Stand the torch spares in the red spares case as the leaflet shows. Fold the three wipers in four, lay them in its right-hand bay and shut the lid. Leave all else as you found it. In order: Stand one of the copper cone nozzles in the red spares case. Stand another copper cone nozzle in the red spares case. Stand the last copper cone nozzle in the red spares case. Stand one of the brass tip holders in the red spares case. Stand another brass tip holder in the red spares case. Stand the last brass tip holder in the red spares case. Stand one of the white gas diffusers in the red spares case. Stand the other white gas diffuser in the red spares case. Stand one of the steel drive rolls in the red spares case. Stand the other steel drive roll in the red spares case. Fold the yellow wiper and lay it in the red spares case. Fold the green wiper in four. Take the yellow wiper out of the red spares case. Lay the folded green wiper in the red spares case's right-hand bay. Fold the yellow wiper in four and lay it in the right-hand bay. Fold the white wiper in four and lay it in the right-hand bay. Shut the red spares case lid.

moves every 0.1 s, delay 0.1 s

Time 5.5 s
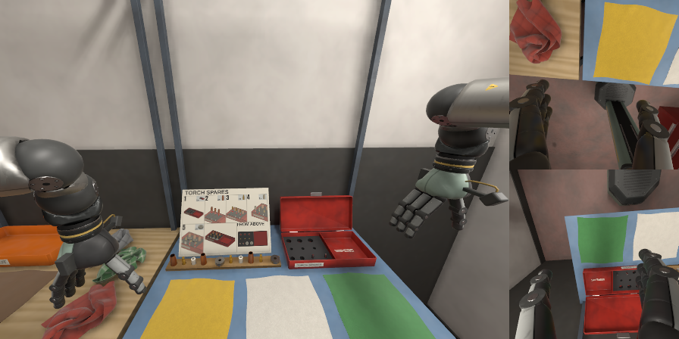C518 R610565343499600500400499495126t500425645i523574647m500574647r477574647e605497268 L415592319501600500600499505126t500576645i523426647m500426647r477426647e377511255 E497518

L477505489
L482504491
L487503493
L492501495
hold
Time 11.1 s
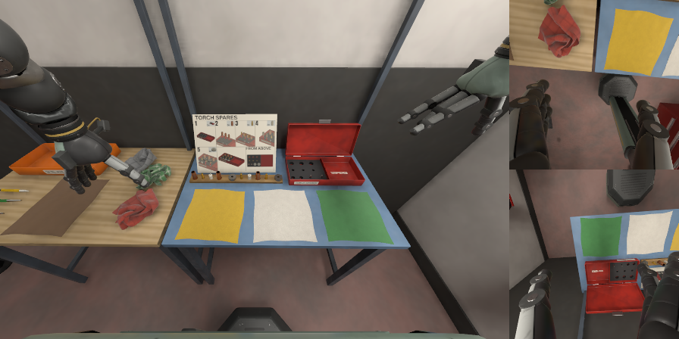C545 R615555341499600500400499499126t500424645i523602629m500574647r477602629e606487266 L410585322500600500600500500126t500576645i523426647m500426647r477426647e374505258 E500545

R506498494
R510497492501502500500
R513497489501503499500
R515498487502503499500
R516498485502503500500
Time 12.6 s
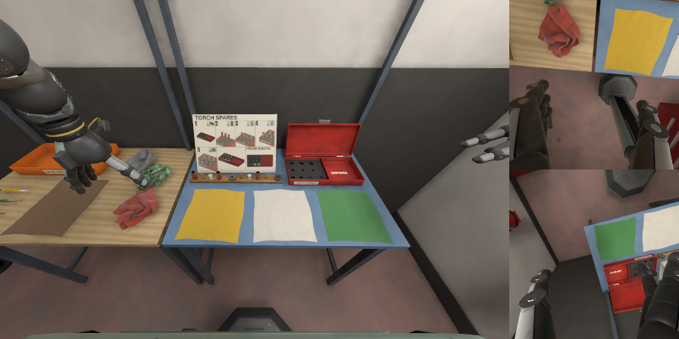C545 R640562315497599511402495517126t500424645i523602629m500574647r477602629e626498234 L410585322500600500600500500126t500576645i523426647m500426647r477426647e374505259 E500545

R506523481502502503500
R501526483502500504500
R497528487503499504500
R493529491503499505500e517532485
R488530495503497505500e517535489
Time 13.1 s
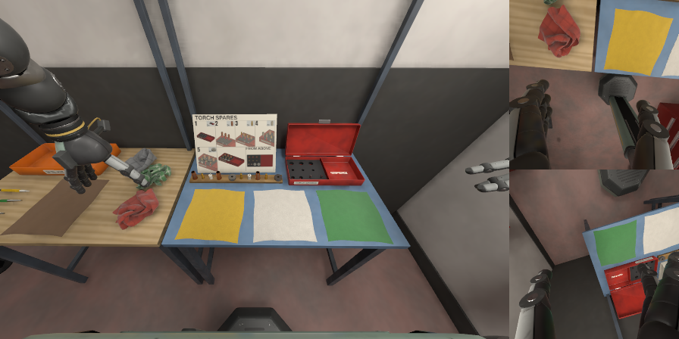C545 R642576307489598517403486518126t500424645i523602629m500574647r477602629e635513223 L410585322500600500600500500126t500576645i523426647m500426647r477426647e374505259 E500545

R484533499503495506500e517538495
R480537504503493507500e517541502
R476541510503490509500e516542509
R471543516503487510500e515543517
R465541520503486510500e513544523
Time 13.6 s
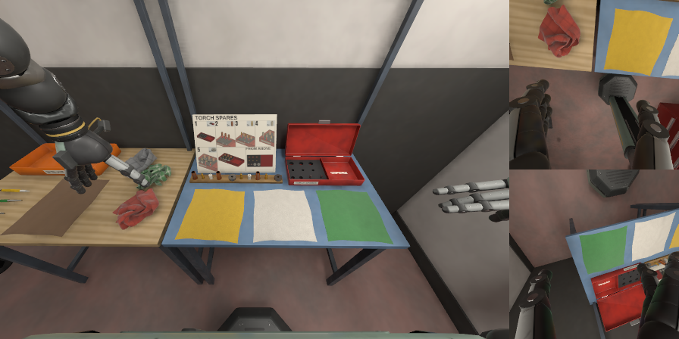C545 R631597310473594519404472504126t500424645i523602629m500574647r477602629e644535225 L410585323500600500600500500126t500576645i523426647m500426647r477426647e374505259 E500545

R459538522503484509500e510540528
R455533523503482507500e506534535
R452527523503482506500e503528538
R451523522504481504500
R450519521504480502500e498519541
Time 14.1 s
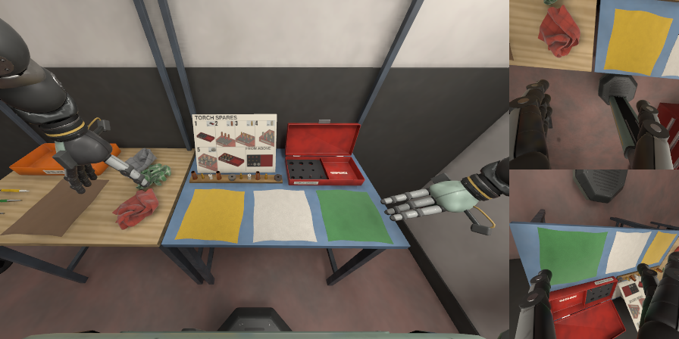C545 R607615323454588512413459472126t500424645i523602629m500574647r477602629e646553243 L410584322500600500600500500126t500576645i523426647m500426647r477426647e373505259 E500545

R452515519504480501500e495513542
R455510518504480499500e492505543
R459508515504481497500e490498541
R463506513505481496500e489495539
R468504511505481495500e487492537
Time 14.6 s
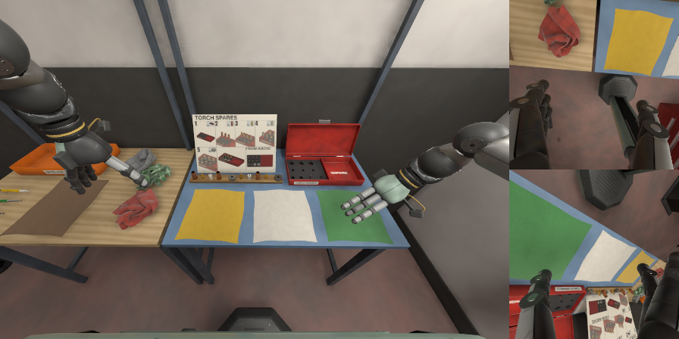C545 R582623333454589500430464438126t500424645i523602629m500574647r477602629e642555265 L410585322500600500600500500126t500576645i523426647m500426647r477426647e374505258 E500545

R473503509504482493500e486485536
R479502509504484492500e484482533
R484500509504485492500e483482530
R488499507504485491500e484479526
R493498507504486491500e483477523
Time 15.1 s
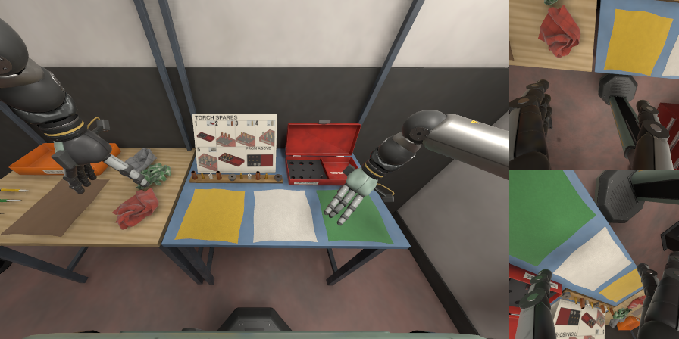C545 R571625338467594494450477416126t500424645i523602629m500574647r477602629e633546282 L410585322500600500600500500126t500576645i523426647m500426647r477426647e374505258 E500545

R497497507504488491500e483476519
R500496506504490491500e484479516
R502495506504491491500e484479514
R504494506503492491500e485479512
R505494505503493492500e485480510
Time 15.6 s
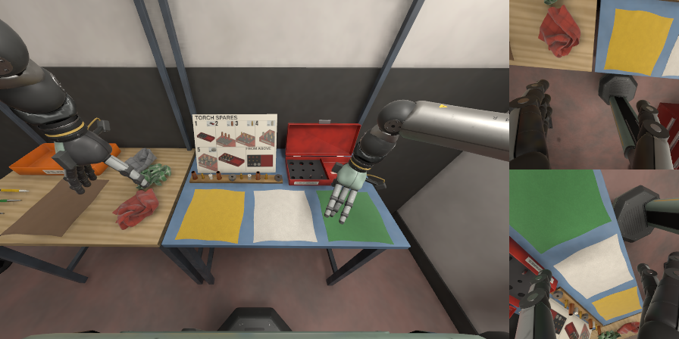C545 R570623342485599496466491406126t500424645i523602629m500574647r477602629e625533290 L410585322500600500600500500126t500576645i523426647m500426647r477426647e374505258 E500545

R506494505502494493500e488485508
R506495504502495494500e488486507
R506495503502496495500e490488505 L500499499
R505495502502497495500e492490504
R504497501501498497500e493493504
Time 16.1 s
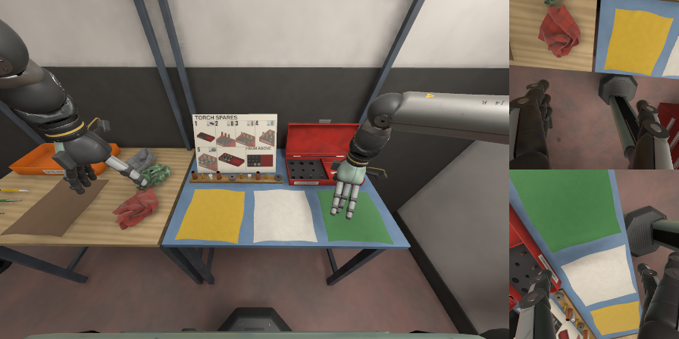C545 R574620345497600499475498403126t500424645i523602629m500574647r477602629e620526292 L410585322500600500600500500126t500576645i523426647m500426647r477426647e374505258 E500545

R502498500501499498500
hold
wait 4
R500499498
hold
hold
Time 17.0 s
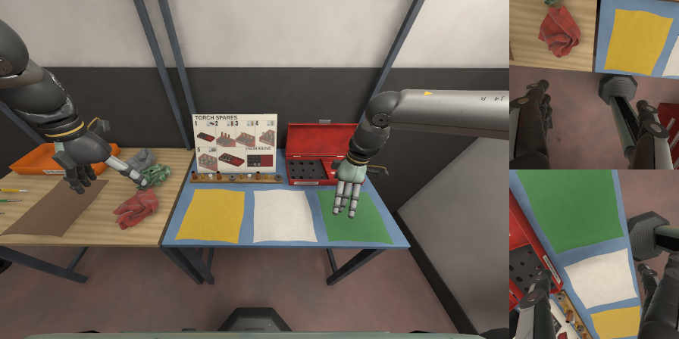C545 R574620346500600500476500403126t500424645i523602629m500574647r477602629e620525292 L410585322500600500600500500126t500576645i523426647m500426647r477426647e374505258 E500545

hold
B504503504
B513510512
R499499500 B524520522
B533529531
B540535538
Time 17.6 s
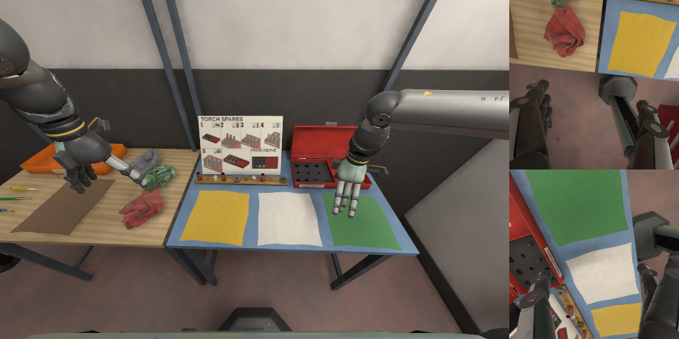C545 R573620347499600501476501403126t500424645i523602629m500574647r477602629e614525298 L409584323500600500600500500126t500576645i523426647m500426647r477426647e369505261 E500545

B545538542
B545538543
R502498496500500500500 B542536541
B536531535
B528524527
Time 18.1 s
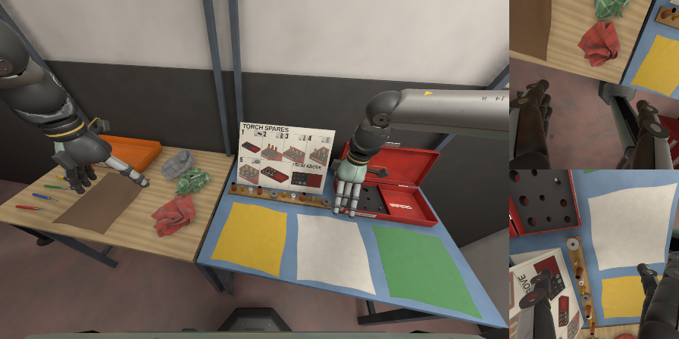C545 R575620345500600500476500403126t500424645i523602629m500574647r477602629e618524293 L410585322500600500600500500126t500576645i523426647m500426647r477426647e372505257 E500545

R502499497 B518516518
B508507508
hold
hold
hold
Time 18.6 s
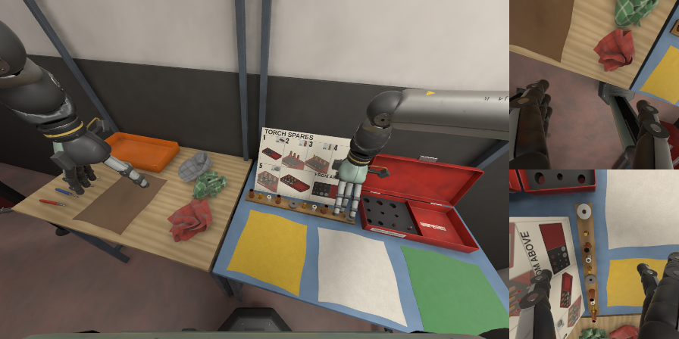C545 R575619345500600500476500403126t500424645i523602629m500574647r477602629e621525291 L411584321500600500600500500126t500576645i523426647m500426647r477426647e374505257 E500545

L498501501500499500500
hold
hold
hold
hold
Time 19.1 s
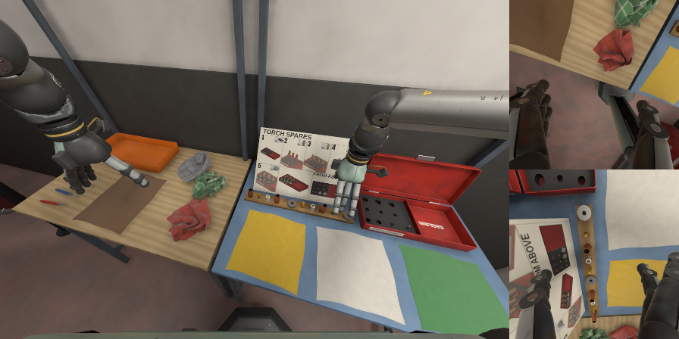C545 R574620345500600500476500403126t500424645i523602629m500574647r477602629e620525292 L410585322500600500600500501126t500576645i523426647m500426647r477426647e374505258 E500545

hold
R500501500t500502500m500499500
R499503502t500505500m500495500
R499504502t500508500m500492500
R499505503t500510500m500490500
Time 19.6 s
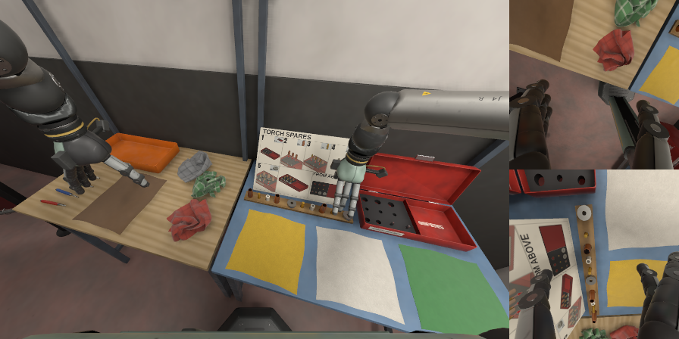C545 R574621346500600500476500403125t500428645i523602629m500570647r477602629e619525293 L410585322500600500600500501126t500576645i523426647m500426647r477426647e374505258 E500545

R498507504t500510500m500489500
R498508504t500509500m500489500
R498509504t500507499m500489499
R498510505t500506499m500489499
R498512505t500506500m500489500
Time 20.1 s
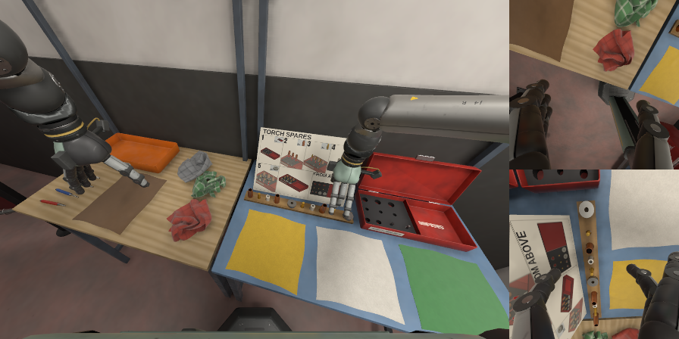C545 R573625349500600500476500403096t500440645i523602629m500554647r477602629e617527296 L410585322500600500600500501126t500576645i523426647m500426647r477426647e374505258 E500545

R499512504t500507500m500489500
R499512503t500508500m500489500
R499512502t500509500m500488500
R499512502t500509500m500488500
R500512501t500509500m500488500
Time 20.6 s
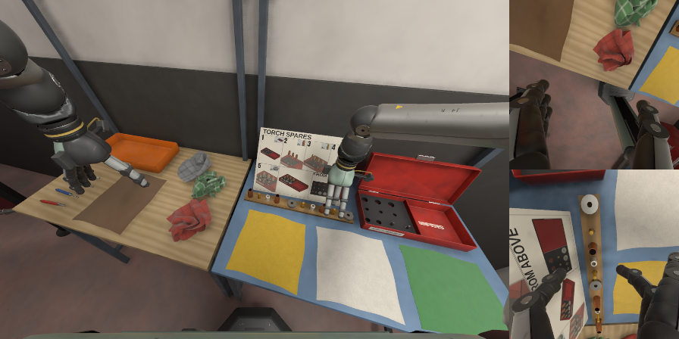C545 R572632351500600500476500403070t500450645i523602629m500538646r477602629e615531299 L410585322500600500600500501126t500576645i523426647m500426647r477426647e374505258 E500545

R500512500t500509500m500495500
R500513499t500509500m500495500
R500513499t500509500m500497500e500512504
R500512499t500510500e500514504
R501511499t500511500m500498500
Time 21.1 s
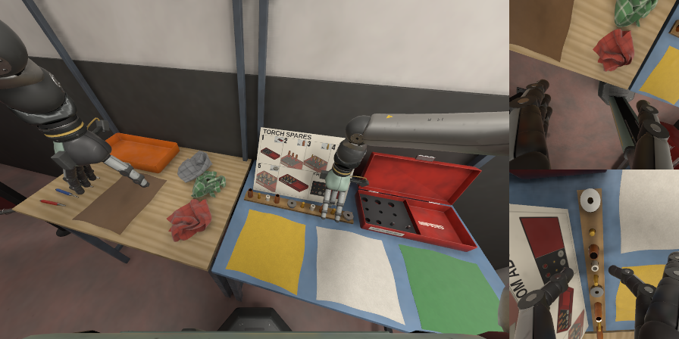C545 R572640352500600500476500403049t500461645i523602629m500528647r477602629e615537301 L410585322500600500600500501126t500576645i523426647m500426647r477426647e374506258 E500545

R501511499t500507499i500499501m500489498r500499501
R500509499t500501499i500500499m500499500r500500499
R500507498t500502499
R500505499t500503500i500501499r500501499
R500504499t500503500
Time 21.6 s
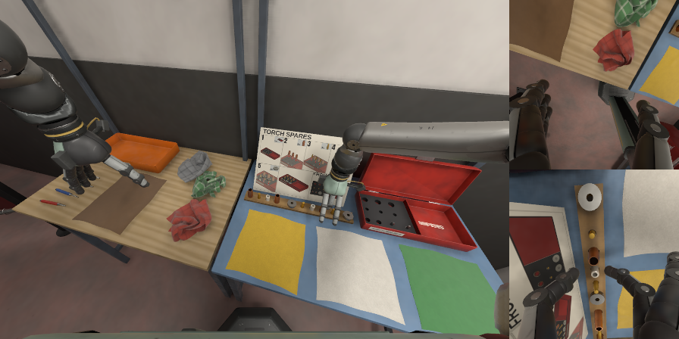C545 R572645352500600500476500403039t500469645i523602629m500525646r477602629e615539302 L410585322500600500600500501126t500576645i523426647m500426647r477426647e374505258 E500545

hold
hold
hold
R500502499
R500505499
R501508499
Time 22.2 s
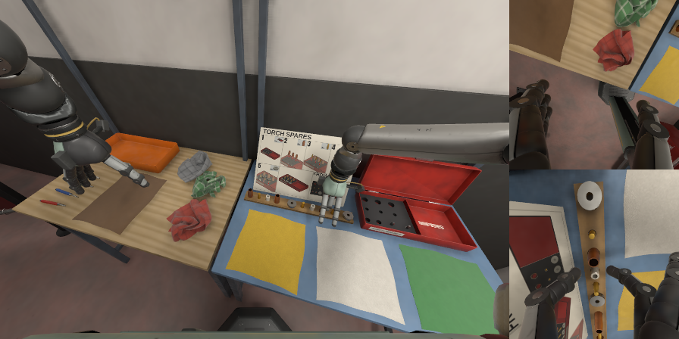C545 R572647352500600500476500403037t500471645i523603629m500526646r477603629e615540302 L410585322500600500600500501126t500576645i523426647m500426647r477426647e374505258 E500545

R501510499
R500510499
R500510499
R500508499
R501506499
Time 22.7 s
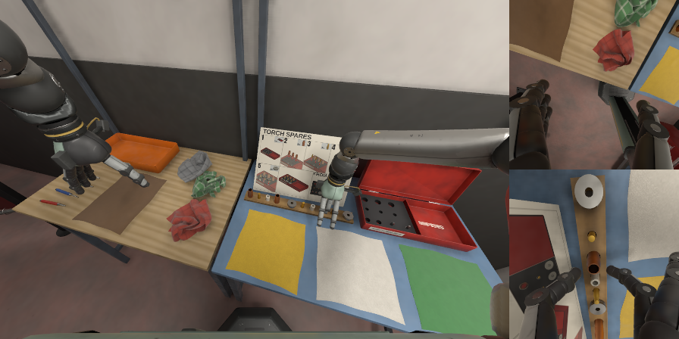C545 R572652352500600500476500403037t500471645i523603629m500526646r477603629e614543303 L410585322500600500600500501126t500576645i523426647m500426647r477426647e374505258 E500545

R501503499
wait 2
Rt500501500m500499500
Rt500504500m500495500
hold
Rt500504500
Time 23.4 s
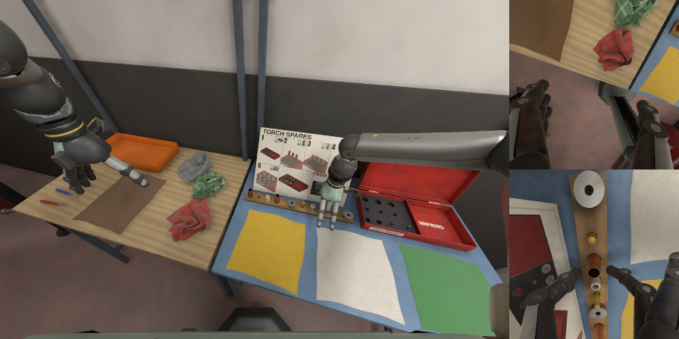C545 R572654352500600500476500403034t500473645i523603629m500524646r477603629e614544304 L410585322500600500600500501126t500576645i523426647m500426647r477426647e374505258 E500545

Rt500504500m500495500
Rt500504500
Rt500504500m500495500
Rt500504500m500495500
Rt500504500m500495500
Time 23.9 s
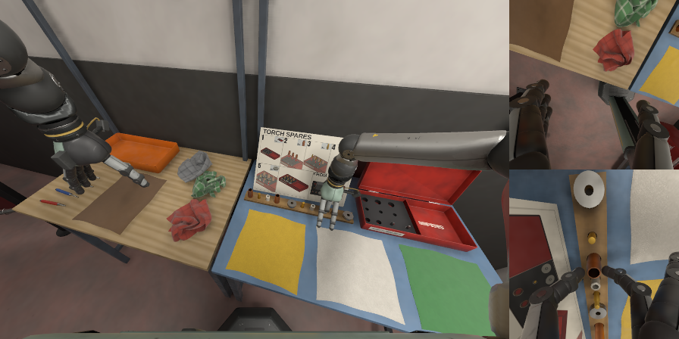C545 R572654352500600500476500403022t500478645i523603629m500518646r477603629e614544304 L410585322500600500600500501126t500576645i523426647m500426647r477426647e374505258 E500545

Rt500504500m500495500
Rt500504500m500495500
Rt500504500m500495500
Rt500500501m500498499
Rt500503499i500498502m500493497r500498502
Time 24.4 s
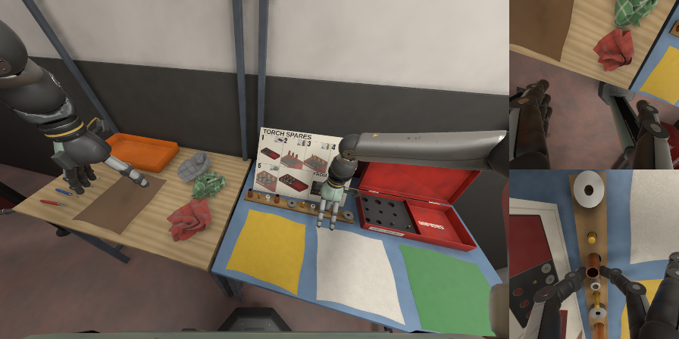C545 R572654352500600500476500403014t500482645i523603629m500513647r477603629e614544304 L410585322500600500600500501126t500576645i523426647m500426647r477426647e374505258 E500545

Rt500506497i500494505m500488494r500494505
Rt500509496m500486494
R500500499i500494505r500494505
Rt500509497i500494505m500487495r500494505
Ri500494505r500494505
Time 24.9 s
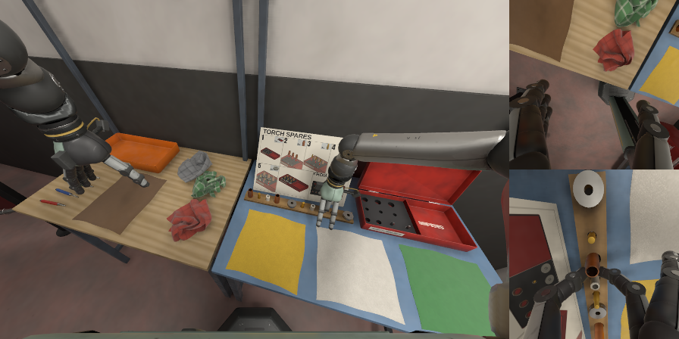C545 R572654352500600500476500403010t500483644i523596635m500511645r477596635e614544304 L410585322500600500600500501126t500576645i523426647m500426647r477426647e374505258 E500545

Rt500509497i500493505r500493505
Rm500486495
hold
Ri500496502r500496502
Ri500496503r500496503
R501500499i500495503r500495503
Rt500507498m500490496
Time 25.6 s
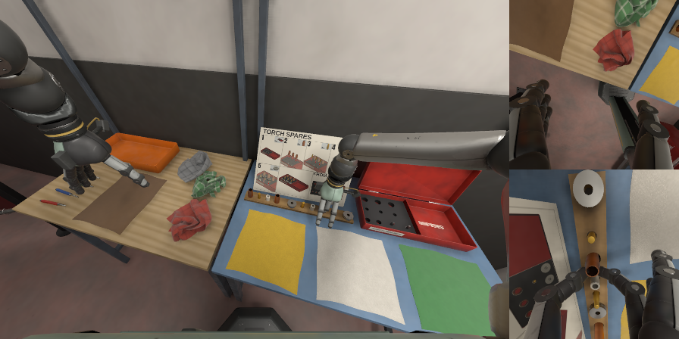C545 R572654352500600500476500403009t500484644i523587641m500511646r477587641e614544304 L410585322500600500600500501126t500576645i523426647m500426647r477426647e374505258 E500545

Rt500502499i500500499m500496499r500500499
Rt500499500i500503498m500501500r500503498
hold
Rt500499500m500501500
Rt500499500m500501500
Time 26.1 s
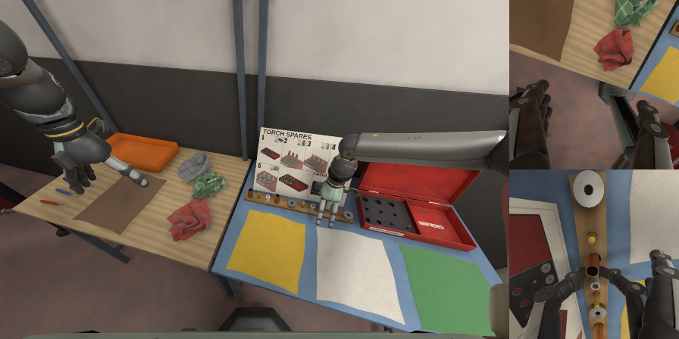C545 R572654352500600500476500403012t500482645i523587641m500512646r477587641e614544304 L410585322500600500600500501126t500576645i523426647m500426647r477426647e374505258 E500545

Rt500497500m500503500
Rt500492500i500505497m500510500r500505497
Rt500491500i500510493m500513500r500510493
Rt500494500i500510493m500509500r500510493
Rt500498500i500508494m500504500r500508494
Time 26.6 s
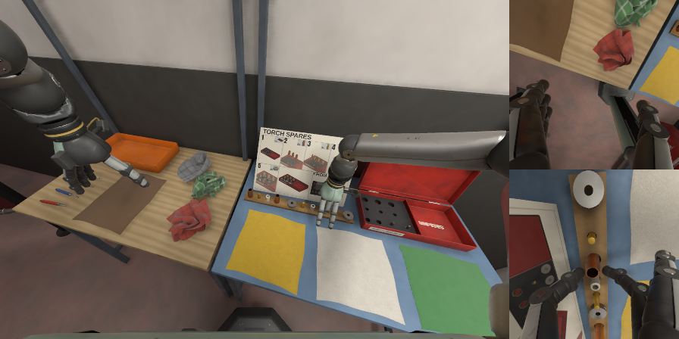C545 R572654352500600500476500403031t500474645i523595636m500523646r477595636e614544304 L410585322500600500600500501126t500576645i523426647m500426647r477426647e374505258 E500545

Ri500507494r500507494
Rt500501500
hold
Ri500504497r500504497
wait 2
Ri500501499r500501499
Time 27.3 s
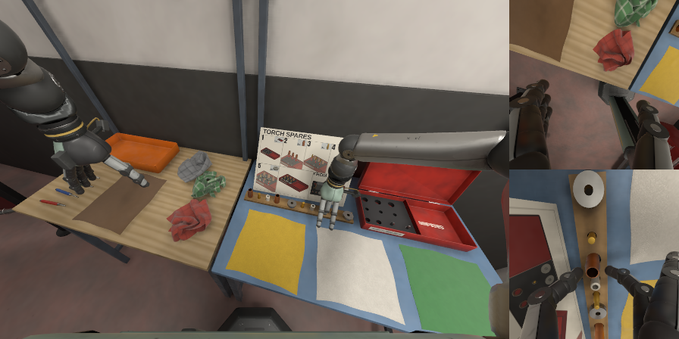C545 R572654352500600500476500403032t500475645i523602630m500524646r477602630e614544304 L410585322500600500600500501126t500576645i523426647m500426647r477426647e374505258 E500545

hold
R501499499
R502498498
R503498498
R503498498
hold
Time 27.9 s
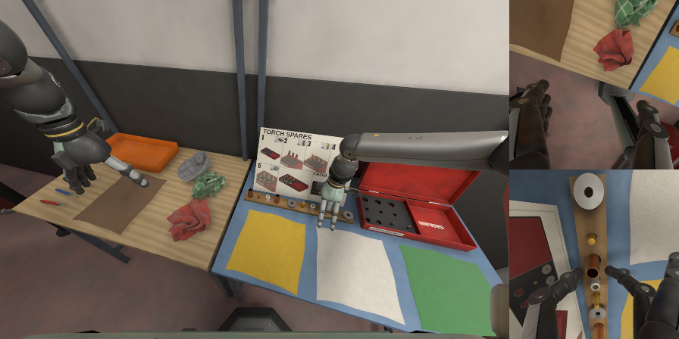C545 R573653352500600500476500403031t500475645i523603629m500524646r477603629e615544303 L410585322500600500600500501126t500576645i523426647m500426647r477426647e374505258 E500545

R501499499
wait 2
Rt500501500m500499500
Rt500504500m500496500
R501499498m500492500
Rt500504500m500496500
Rt500504500m500496500
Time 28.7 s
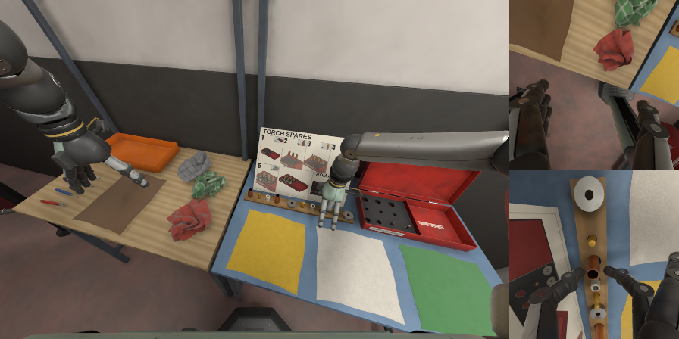C545 R573653352500600500476500403024t500477645i523603629m500519646r477603629e615544303 L410585322500600500600500501126t500576645i523426647m500426647r477426647e374505258 E500545

Rt500504500m500496500
Rt500504500
Rt500502500m500499500
Rt500503499i500499501m500496498r500499501
Rt500507498i500495505m500489496r500495505
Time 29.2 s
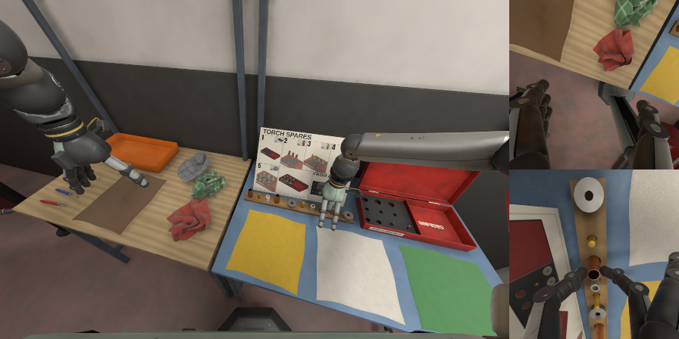C545 R573653352500600500476500403017t500481645i523603629m500516646r477603629e615544303 L410585322500600500600500501126t500576645i523426647m500426647r477426647e374505258 E500545

Rt500510496i500494505m500485494r500494505
Ri500494505r500494505
Rt500510496i500492506m500486494r500492506
Ri500495504m500486495r500495504
Ri500496503r500496503
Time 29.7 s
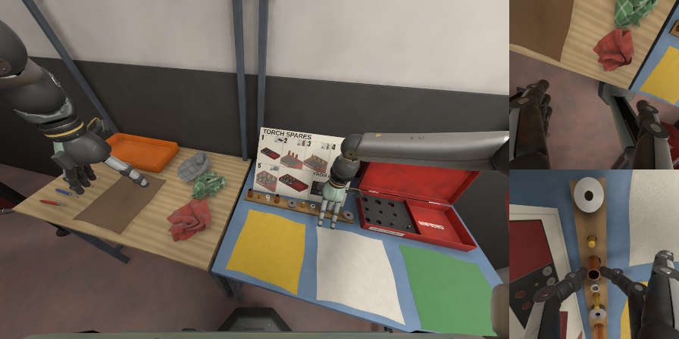C545 R573653352500600500476500403014t500482644i523590639m500514646r477590639e615544303 L410585322500600500600500501126t500576645i523426647m500426647r477426647e374505258 E500545

hold
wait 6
R500496499
R500493499
R500489499501501500500
R501486499
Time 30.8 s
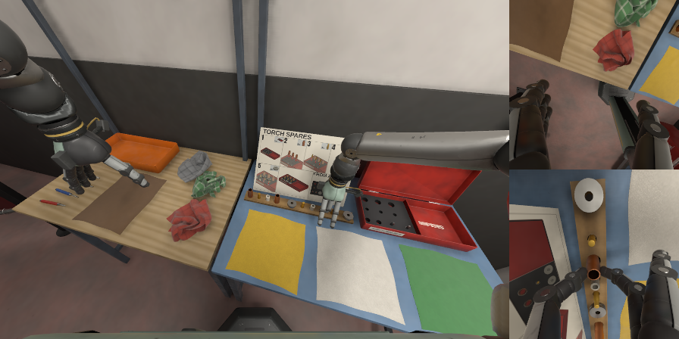C545 R573651351500600500476500403014t500482644i523589640m500514646r477589640e615543302 L410585322500600500600500501126t500576645i523426647m500426647r477426647e374505258 E500545

R501482500500501500500
R500480499
R502477500500501500500
R506476501500502500500e502487495
R513480502500506500500e502488495
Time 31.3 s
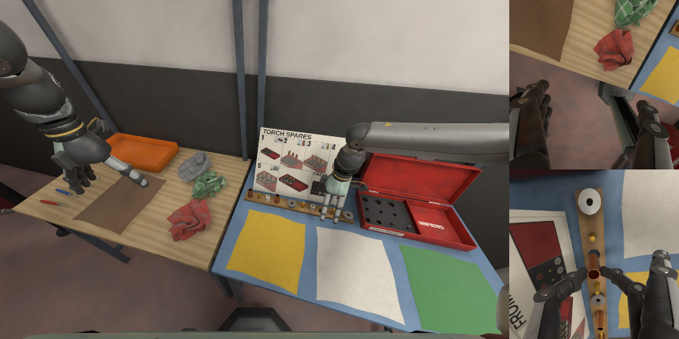C545 R574641352500600501474500403014t500483644i523589640m500514646r477589640e617537299 L410585322500600500600500501126t500576645i523426647m500426647r477426647e374505258 E500545

R518486503500509500500e505495494
R523492505500510500500
R526496506500511500500
R527498506500511500500
R527499505500511499500
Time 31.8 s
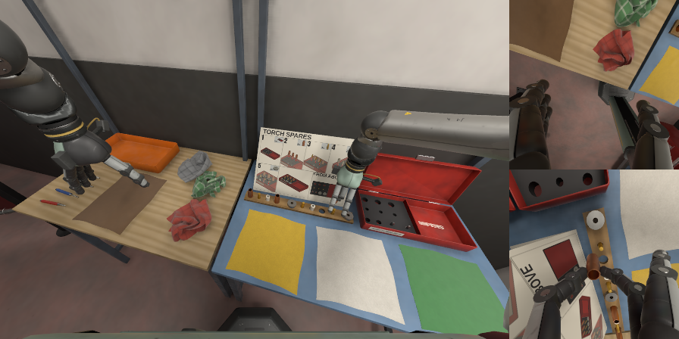C545 R585636355500600500457500410014t500483644i523589640m500514646r477589640e621537295 L410585322500600500600500501126t500576645i523426647m500426647r477426647e374505258 E500545

R527499505500511499500
R527499506500511500500
R526499506501511500500
R527499505501510500500
R527499505500510499500
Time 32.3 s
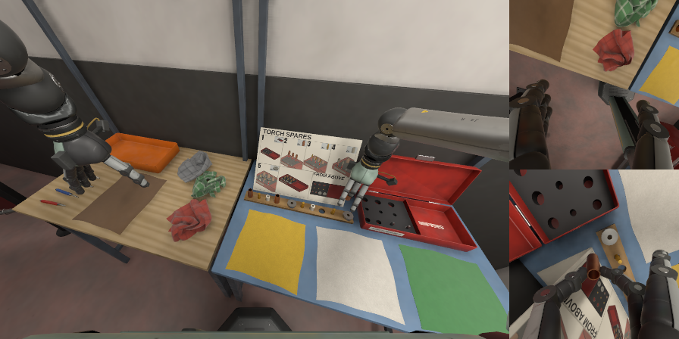C545 R600636359500600501439500420014t500483644i523589640m500514646r477589640e624539293 L410585322500600500600500501126t500576645i523426647m500426647r477426647e374505258 E500545

R526499505500511499500e498500502
R526499506500511500500e498500502
R526499506500510500500
R527499506501510499500
R525499505501510499500
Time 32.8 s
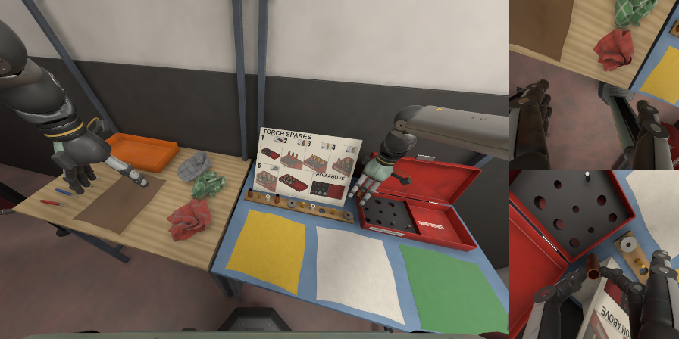C545 R615636363500600500425500434014t500483644i523589640m500514646r477589640e624539293 L410584322500600500600500501126t500576645i523426647m500426647r477426647e374505258 E500545

R521499504500510500500
R516500503500509500500
R511504502500506500500
R507507500500503499500
R503508499501502499500
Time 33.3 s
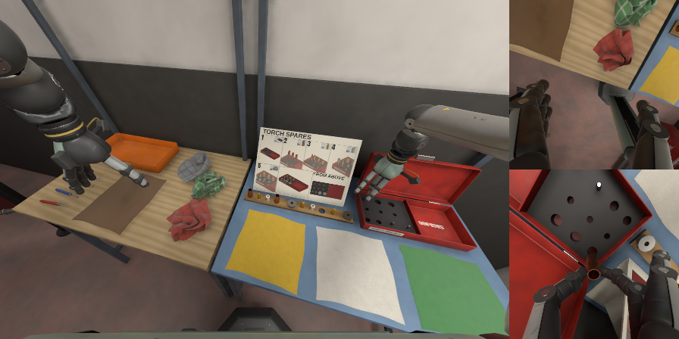C545 R624638365500600500416500446014t500483644i523589640m500514646r477589640e623542295 L410584322500600500600500501126t500576645i523426647m500426647r477426647e373505258 E500545

R501506499501502500500
R500503499
hold
hold
hold
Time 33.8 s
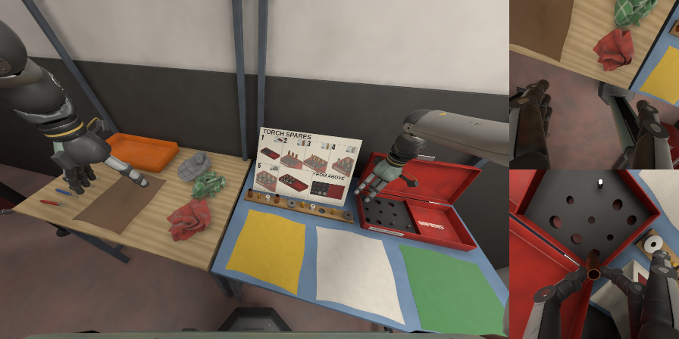C545 R625640365500600501415500448014t500483644i523589640m500514646r477589640e623543295 L410584322500600500600500501126t500576645i523426647m500426647r477426647e373505258 E500545

hold
hold
R499498499
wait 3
R500502499499500501500
R500506499499500502500
R500510499499500503500
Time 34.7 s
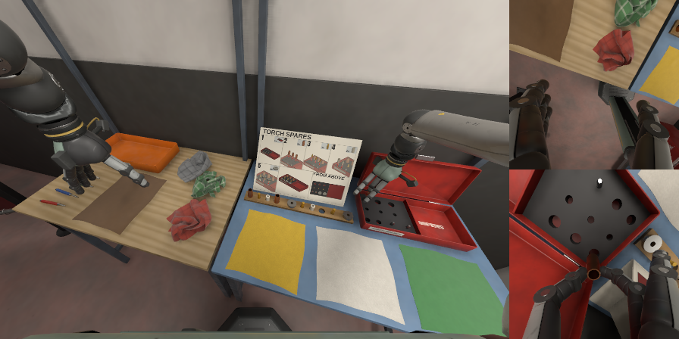C545 R625641366499600500415499448014t500483644i523589640m500514646r477589640e622544296 L410584322500600500600500501126t500576645i523426647m500426647r477426647e373505258 E500545

R500510499499500503500
R500509499499500503500
R499507499499500503500
R500504499
hold
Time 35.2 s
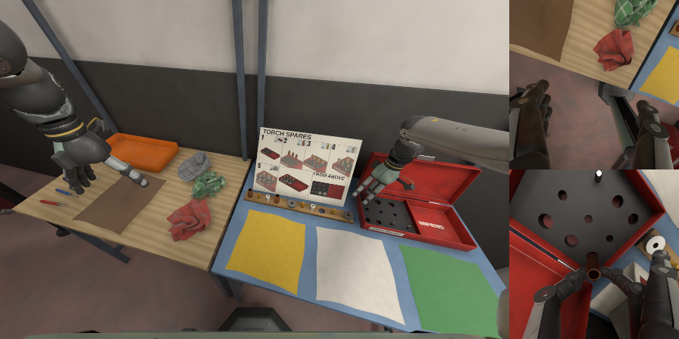C545 R625646366493600498415493448014t500483644i523589640m500514646r477589640e621547298 L410584322500600500600500501126t500576645i523426647m500426647r477426647e373505258 E500545

hold
hold
R499499498
R499501498
R499502499501500500500
R500502499
